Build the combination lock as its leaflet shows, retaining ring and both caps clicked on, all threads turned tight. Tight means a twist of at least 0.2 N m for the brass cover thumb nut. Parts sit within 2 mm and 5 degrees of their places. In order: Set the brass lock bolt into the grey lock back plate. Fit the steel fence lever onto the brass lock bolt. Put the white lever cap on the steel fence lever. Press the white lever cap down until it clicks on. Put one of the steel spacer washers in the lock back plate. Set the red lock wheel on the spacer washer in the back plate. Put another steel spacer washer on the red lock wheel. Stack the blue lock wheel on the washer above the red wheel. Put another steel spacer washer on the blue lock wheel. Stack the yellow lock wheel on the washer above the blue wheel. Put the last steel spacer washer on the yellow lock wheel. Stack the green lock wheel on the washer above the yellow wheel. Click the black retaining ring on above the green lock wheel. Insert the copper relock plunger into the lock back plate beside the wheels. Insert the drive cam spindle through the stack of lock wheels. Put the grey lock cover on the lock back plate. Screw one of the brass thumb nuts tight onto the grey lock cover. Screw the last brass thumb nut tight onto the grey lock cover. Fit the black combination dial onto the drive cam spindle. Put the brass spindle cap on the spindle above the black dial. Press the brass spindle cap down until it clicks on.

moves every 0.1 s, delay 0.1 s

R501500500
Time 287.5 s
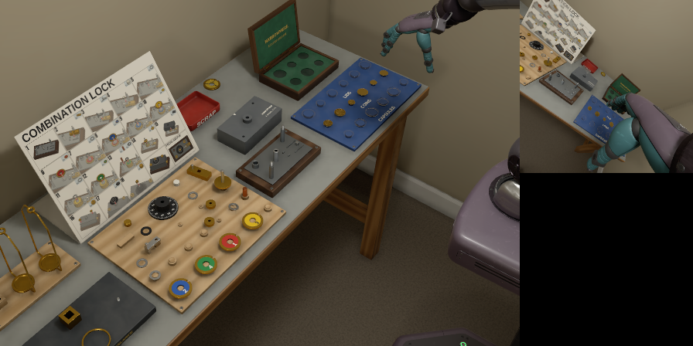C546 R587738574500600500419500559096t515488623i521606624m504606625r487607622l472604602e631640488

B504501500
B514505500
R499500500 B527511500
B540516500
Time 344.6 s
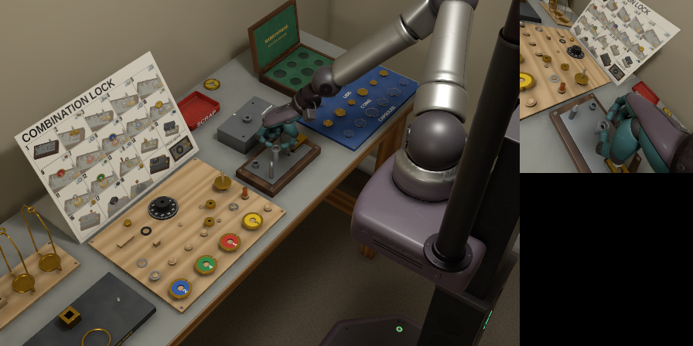C546 R512806570498599486402500519011t518528607i518563609m506545564r490541558l478541552e606695571

R500500499501501501500
hold
R501500499502500502500
R501502499
R501505499502500501500
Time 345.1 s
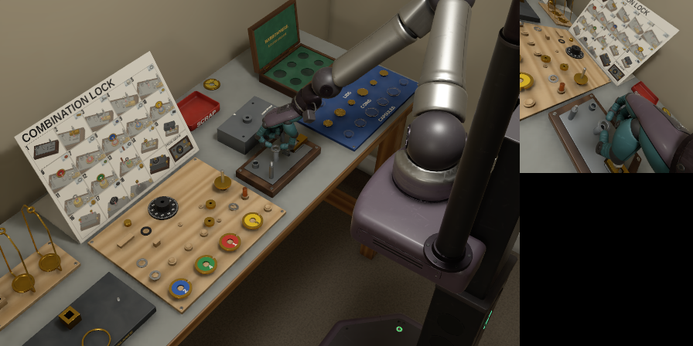C546 R512806570496599487402499519011t518528607i518563609m506545564r490541558l478541552e604693571

R500509498
R500512499
R501515499
R501517499
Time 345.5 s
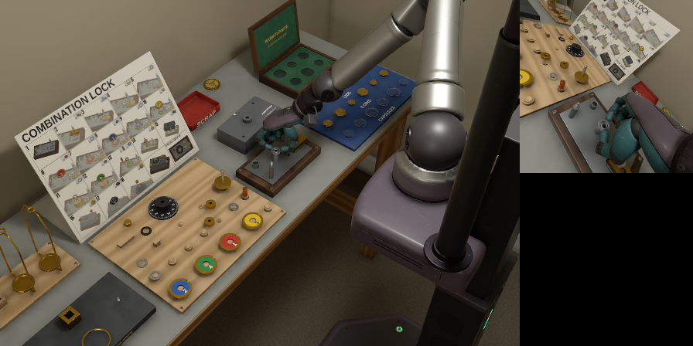C546 R512809570496599489402498519011t518528607i518563609m506545564r490541558l478541552e598690571

R500516499
R500515499e482503503
R501511499e486503502
R501507499e491502501
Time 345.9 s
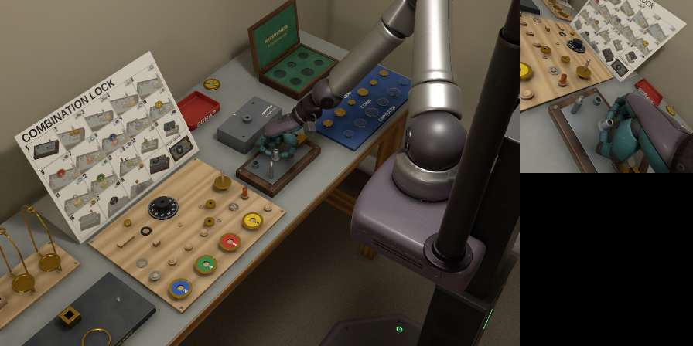C546 R512814570496599489402498519011t517528607i518563609m506545564r490541558l478541552e592691572

Re494501500
hold
hold
hold
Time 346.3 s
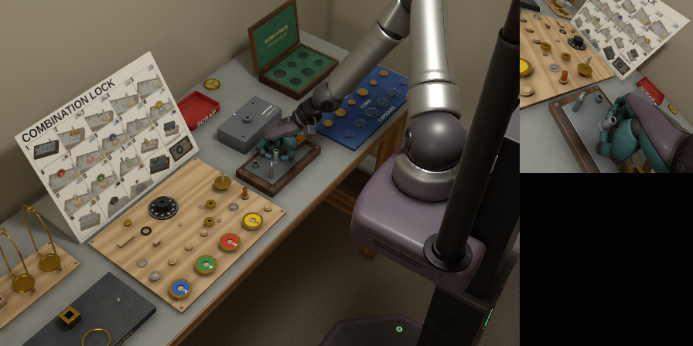C546 R512816570495599489402498519011t517528607i518563609m506545564r490541558l478541552e589692572

Rt500501499i500497499
Rt501500500i500499500
Rt500498500i500502500
Rt499495501i500505500
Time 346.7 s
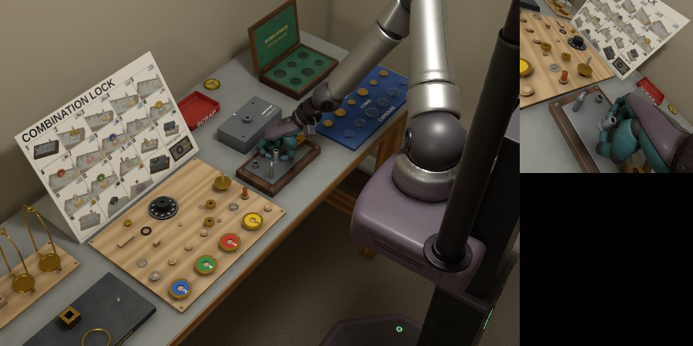C546 R512816570495599489402498519011t518528607i518564609m506545564r490541558l478541552e589692572

Rt499496500i499506500m500500502r500500501l500499501
Rt500499499m500499505r500500503l500500503
Rt500501499i500501499m500499506r500500504
Rm500500505r500500504l500500503
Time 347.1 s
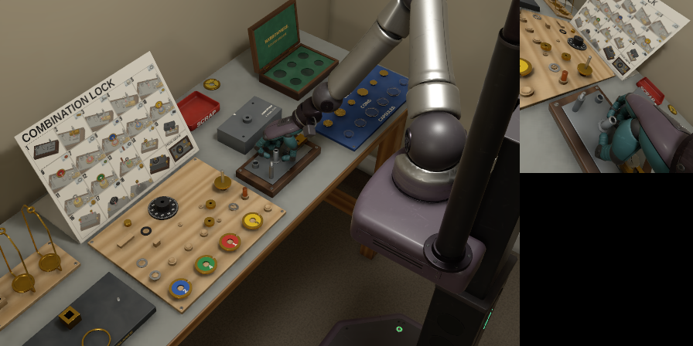C546 R512816570496599489402498519017t517524607i517569609m506544568r490541560l478541554e589692572

R500498500m500500504r500501503l501498504
R500495499m500500503r500500502
R500491499r500500502l501499502
R500486499m500500501l500500501
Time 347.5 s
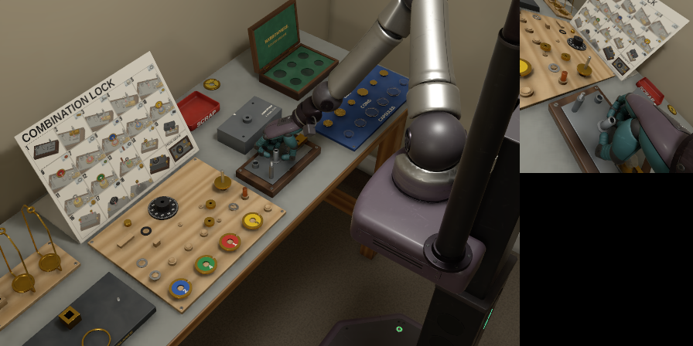C546 R512816570496599489402498519016t517525607i517569608m506544573r490541564l479539558e590692572

R501485499m500500501r500499501
R501486499r500499501
R501490499
hold
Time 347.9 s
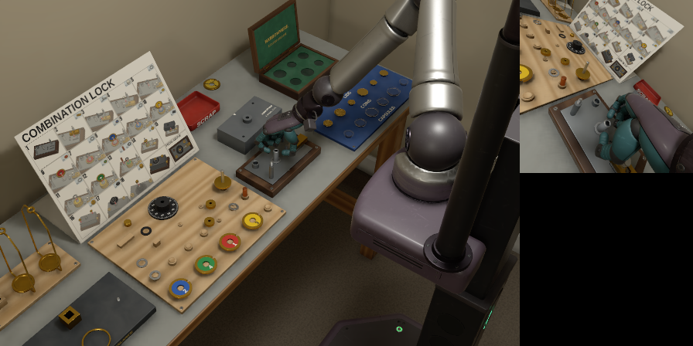C546 R512811570496599489402498519016t517525607i517569608m506544574r490540565l478539559e594690571

R500497499
hold
hold
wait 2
Rt501498504i499503506m499500504
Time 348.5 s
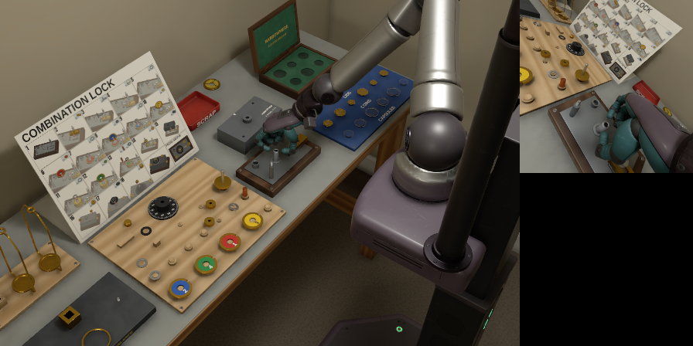C546 R512810570496599489402498519016t517525607i517569608m506544574r490540566l478539559e596690571

Rt501488513i500515515m499504522
Rt500476517i503528516m499526543
Rt498470511i506529508m500551543
Rt499476503i505516502m500554525
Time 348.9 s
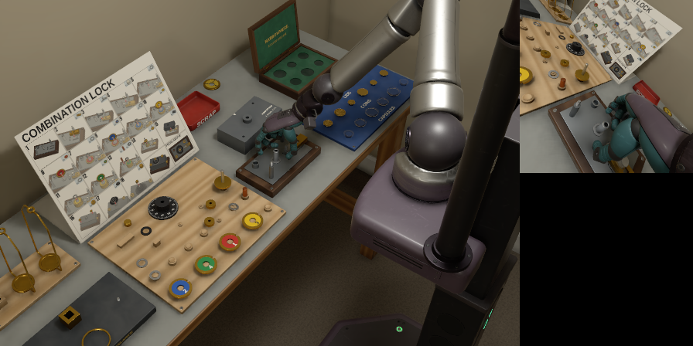C546 R512810570496599489402498519054t518507623i519593625m504558611r490540566l478539559e596690571

Rt498487499i504506499m502533506
Ri502503499m501516499
Ri501503499m501506499
Rt500505501i500497500m500494500
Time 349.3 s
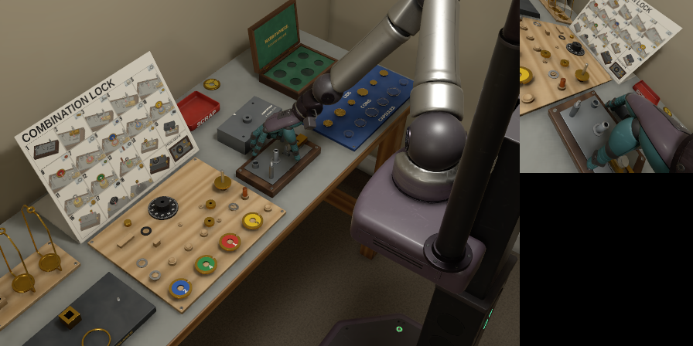C546 R512810570496599489402498519096t515488623i523603625m506605625r490540566l478539559e596690571

R500497498t500511501i500489500m500487500
R499495495t500514501m500488500
R496491488500501500500t500512500i501494498m500488500e464470487
R493488480500503499500t500504500m500495500
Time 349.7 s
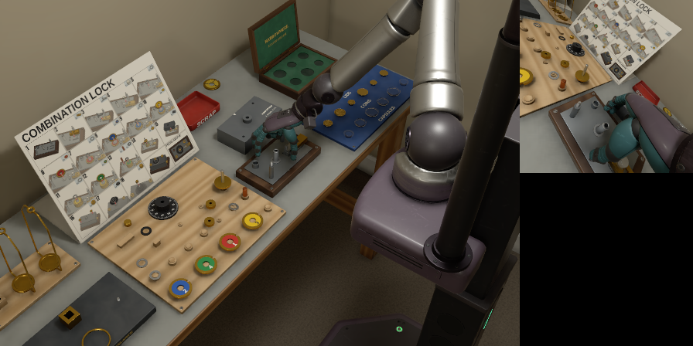C546 R512809569495599489402498520076t515501625i523592626m506592625r490540566l478539559e596689571

R487485468501505499500t500505500i500495500m500495500
R483484459502506499500i500497500m500499500
R479484451503508498500t500508500i500496501m500497500r500500497l501500498
R478486447504509498500t500501500i500498500m500499500r500500501l501500500
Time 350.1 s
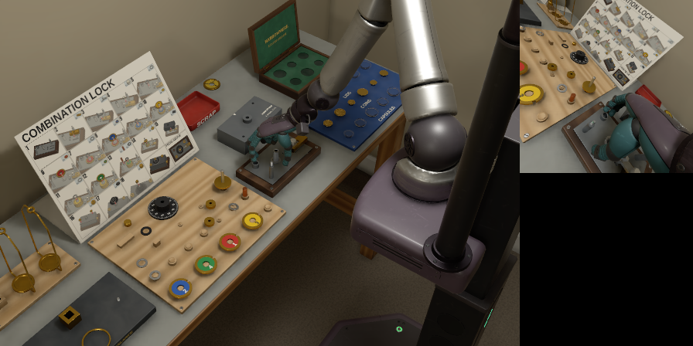C546 R507805558496599489403499524065t515507625i524588625m506587625r490540565l478539559e573674560

R477489444504509498500t500504500i500495500m500496500r500500499l500500499
R477492442504509498500t500498500i500499500m500501500r500500502l500500501
R477496441503509498500i500501500m500501500l500500501
R477500441503509498500
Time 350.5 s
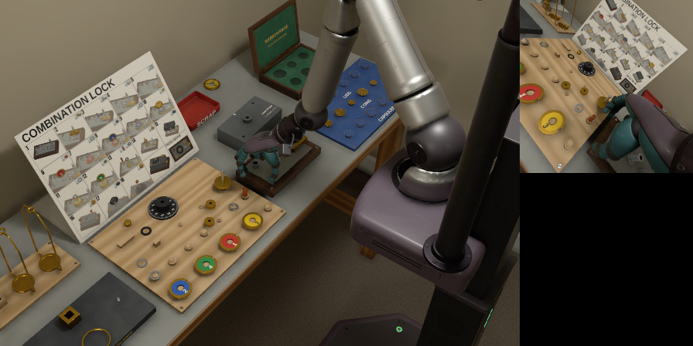C546 R499801540497600494406499534060t515510625i524585625m506585625r490540565l479539559e548665540

R477504441503509498500
R477507441503509498500
R478510443503508498500
R479511446503508499500
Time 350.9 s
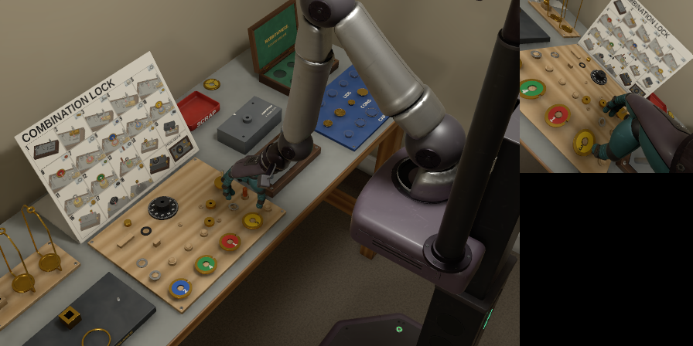C546 R491803520499600497410500544062t515508625i524586625m506586625r490540566l479539560e531664517

R482510455502507499500
R487509464502506499500
R492508477
R496506486
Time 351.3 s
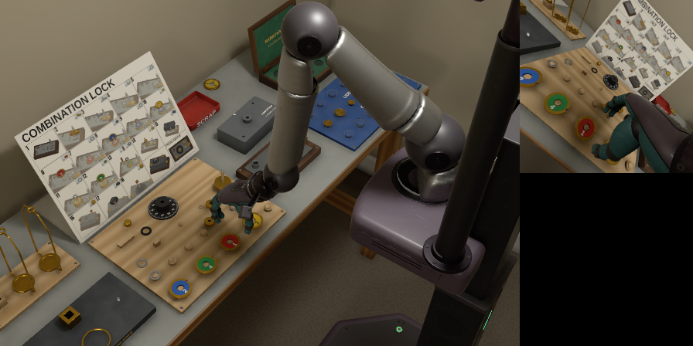C546 R485806505500600500414500551062t515508625i524586625m506586625r490540566l479539560e523667498

hold
R500501498
hold
hold
hold
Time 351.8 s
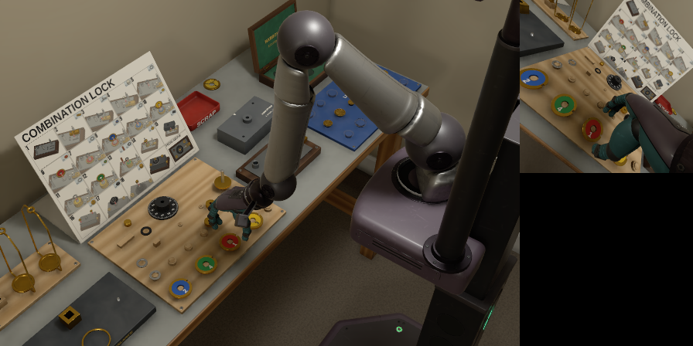C546 R485808503500600500414500551062t515508625i524586625m506586625r490540566l479539560e521669493

hold
R502499501
hold
hold
R501500501
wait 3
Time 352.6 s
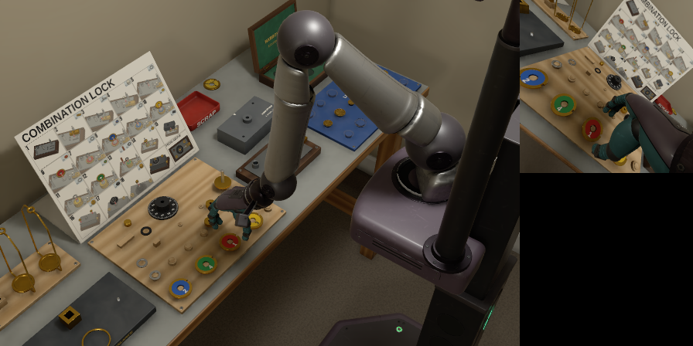C546 R485808503500600500414500551062t515508625i524586625m506586625r490540566l479539560e521669494

R501502499
R500506498
R499512496
R499516496
R499517496
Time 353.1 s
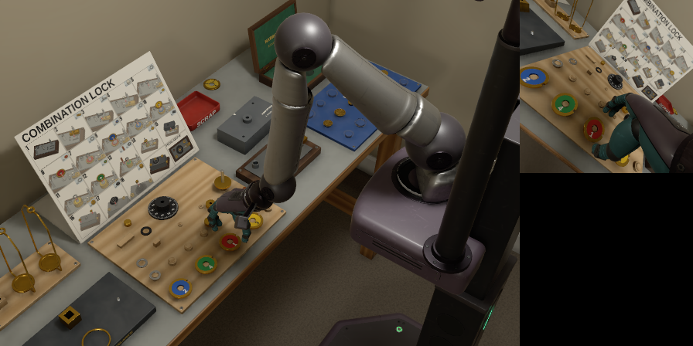C546 R484810503500600500414500551062t515508625i524586625m506586625r490540566l479539560e519671493

R500516498
R500512499
R501508500
hold
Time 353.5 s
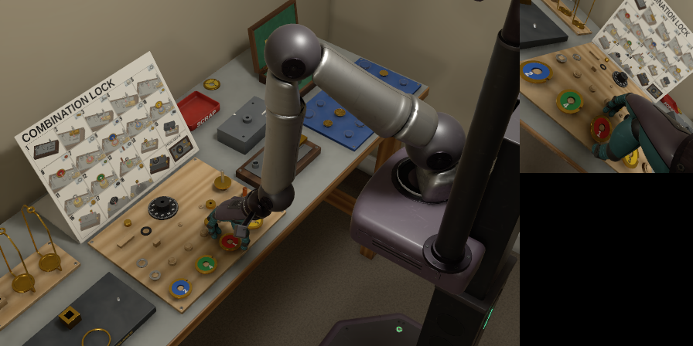C546 R484815502500600500414500551062t515508625i524586625m506586625r490540566l479539560e515676494

R501501500
hold
hold
Rt500504500i500495500m500495500
hold
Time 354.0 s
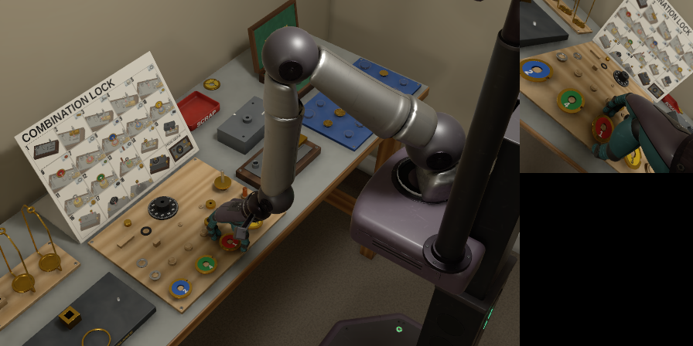C546 R484817502500600500414500551062t515509625i524586625m506585625r490540566l479539560e515677494

Rt500504500i500495500m500495500
Rt500504500i500495500m500495500
Rt500504500i500495500m500495500
Rt500504500i500495500m500495500
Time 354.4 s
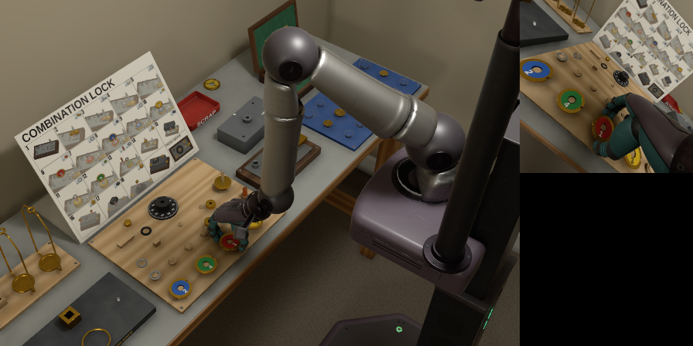C546 R484817502500600500414500551050t515514625i524578625m506578625r490540566l479539560e515677494

Rt500499500i500495500m501500500
Rt500506499i500498499m500498499r500500499
Rt500513498i499496499m500495498r500500497l500500497
Rt501519497i499494499m500492498l501500497
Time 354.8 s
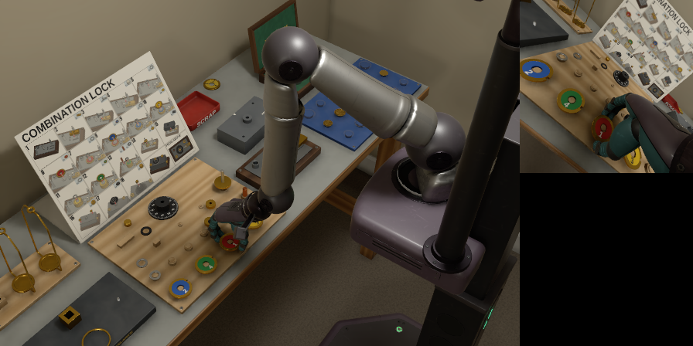C546 R484817502500600500414500551047t515514624i524576625m506577625r490540566l479539559e515677494

Ri499492499r500500497
Rt501518497i499490499m500490498r500500497l501501498
Rt501517497l501500498
Rr500500497l500500498
Rl500500498
Rt501518497r500501497l500500498
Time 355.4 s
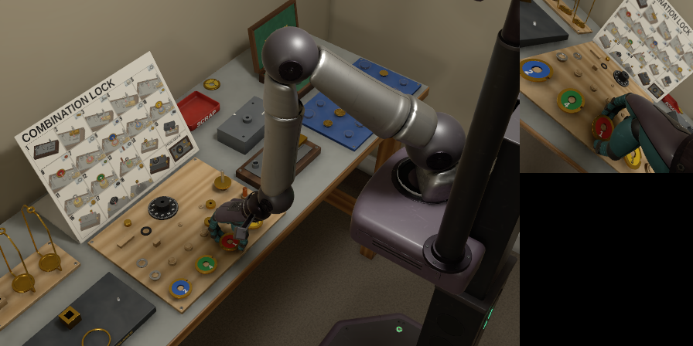C546 R484817502500600500414500551045t515516624i524576625m507576625r490540560l479540554e515677494

hold
R501496500r500501498l500501498
R502492501
R503485504
R506480509r499501499l500501499
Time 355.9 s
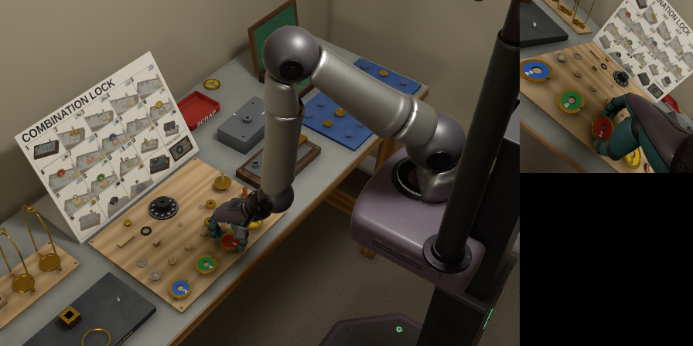C546 R484816502500600500414500551045t515515624i524576625m507576625r490541557l478541552e515677494

R510475520
R515473531
R519473543r500501499
R524474552
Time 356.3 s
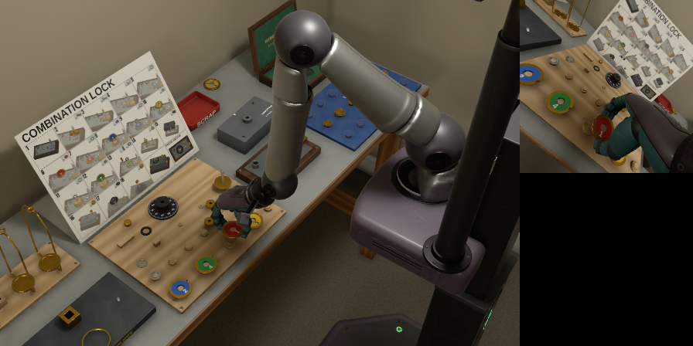C546 R486808507500600500414500551045t515515624i524576625m507576625r490542556l478542551e521670497

R527476558
R528477560
R528481561500501501500
R529484562
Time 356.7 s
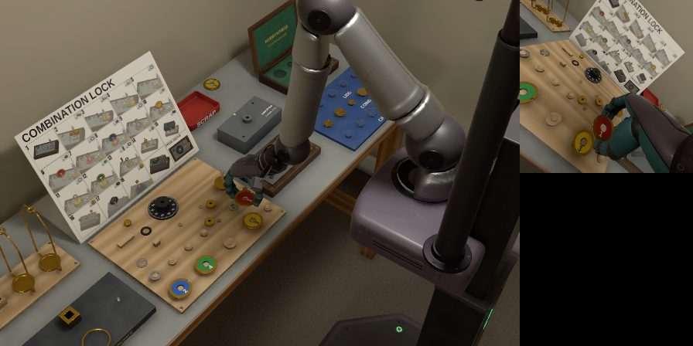C546 R493800525500600500414500551045t515515624i524576625m507576625r490543556l478542551e532662511

R529489563
R529493564
R528497563
R528500560
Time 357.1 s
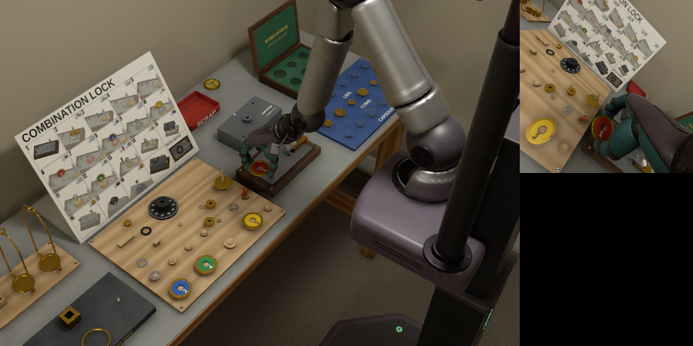C546 R502796546499600500415500552045t515515624i524576625m507576625r490543556l478542551e544659527

R524504552
R520509542
R514513527
R508515516
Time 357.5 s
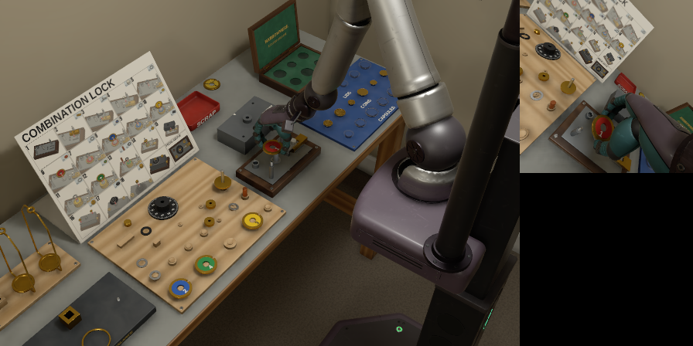C546 R510797565500600500415500552045t515515624i524576625m507576625r490543556l478542551e556661541

R504514507
R502511502
R501506500
hold
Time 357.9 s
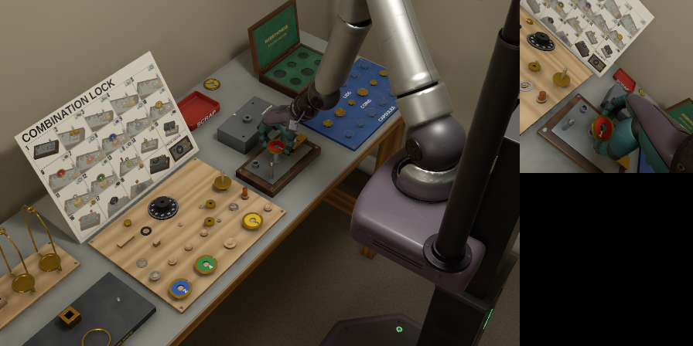C546 R512802569499600500415500552045t515515624i524576625m507576625r490543556l478542551e556666546

hold
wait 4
R500499499
hold
hold
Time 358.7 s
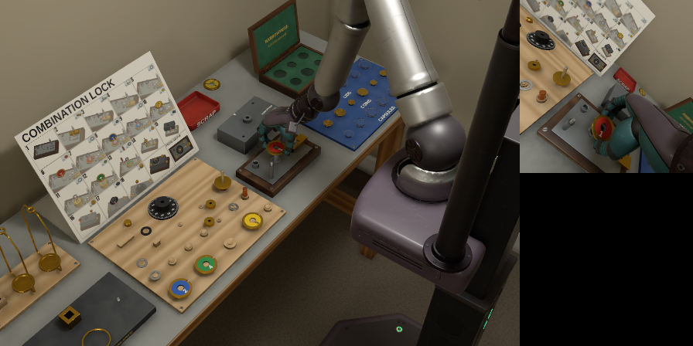C546 R512803569499600500415499552045t515515624i524576625m507576625r490543556l478542551e555666547

hold
R501500499
R501502500t502518497
R501505500
R501508500
R501511500
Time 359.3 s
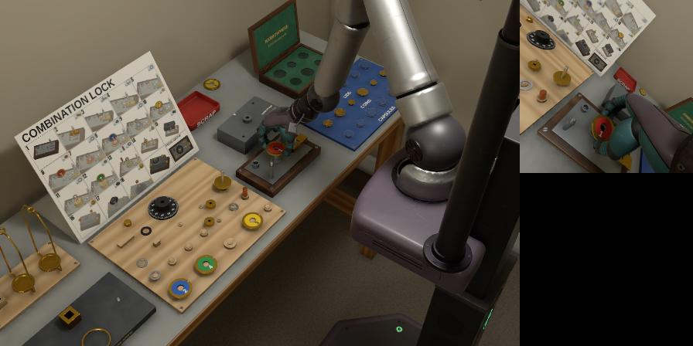C546 R512804569499600500415499552045t516515624i524576625m507576625r490543556l478542551e555667547

R501514499
R501516499
R501516499
R501512499
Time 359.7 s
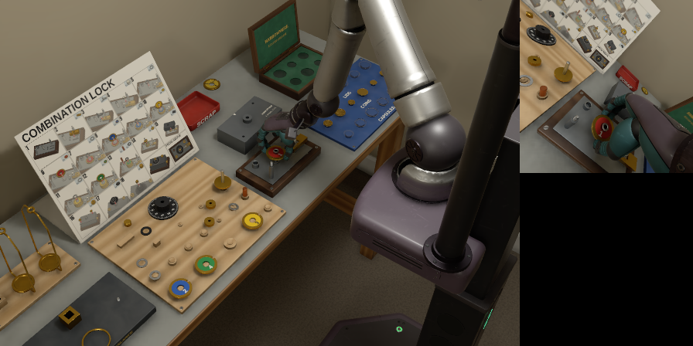C546 R512808569499600500415499552045t516515624i524576625m507576625r490543556l478542551e552670549

R501508499
hold
hold
hold
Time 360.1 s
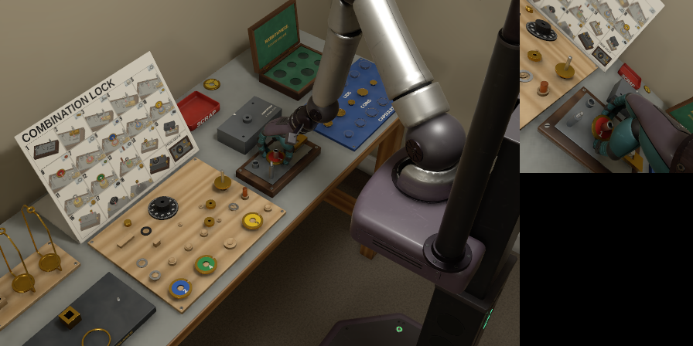C546 R512812569499600500415499552045t516515624i524576625m507576625r490543556l478542551e550674551

Rt501514498i499493499m500494499
Rt500505500i500498500m500498500
Rt500499500i500501500m500501500
Rt500497500i500503500m500503500
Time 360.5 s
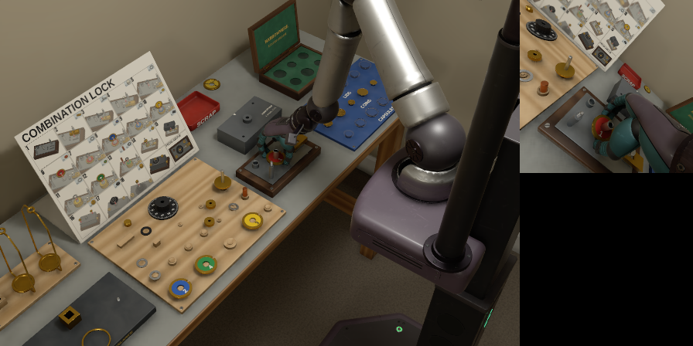C546 R512812569499600500415499552047t516515624i524576626m507576626r490543556l478542551e550674551

Rt500496500i500504500m500504500
hold
Rt500499500i500503500m500503500r500499502l500499502
Rr500499504l500499503
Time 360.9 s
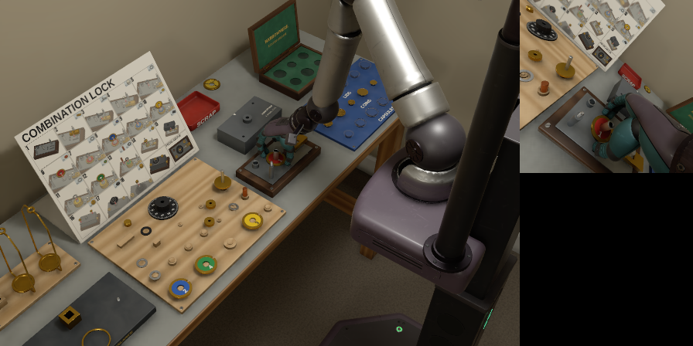C546 R512812569499600500415499552055t516511624i524580626m507580626r490542556l478542551e550674551

R500499500r500497505l501497504
R500495500r500499506l501499505
R500490500
R501486500t499501500r500501503l500500503
